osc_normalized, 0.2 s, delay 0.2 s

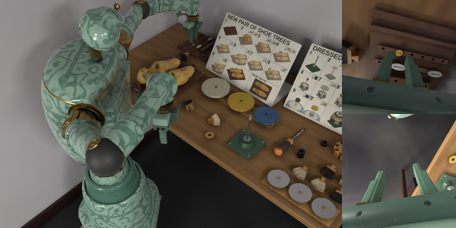R 338 -185 1120, -1 0 -100, 7 100 0, 53. L 351 712 906, 0 -1 -100, 61 79 0, 23. Base. Camera 504 -944 1982, -13 70 -71, 99 13 -6

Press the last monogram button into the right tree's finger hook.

[0.000, 0.000, 0.000, 0.000, 0.000, 0.000, 0.04, 0.005, -0.003, -0.032, 0.000, 0.000, 0.000, 0.58, 0.000, 0.000, 0.000]
